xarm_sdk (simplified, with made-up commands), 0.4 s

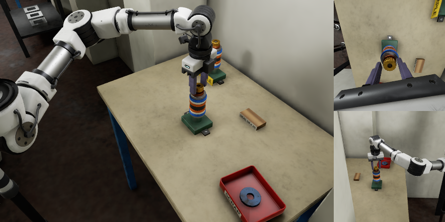R 776 -99 179, 1 0 -100, 99 15 1, 43. Base. Camera 307 -588 716, 41 59 -69, 80 -60 -4
arm.set_servo_cartesian([775.8, -99.2, 178.7, 179.7, -0.1, 98.7])
arm.set_gripper_position(332)
base.move(0.0, 0.0, 0.0)

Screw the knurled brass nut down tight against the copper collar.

arm.set_servo_cartesian([775.9, -99.1, 179.3, 179.7, -0.1, 155.4])
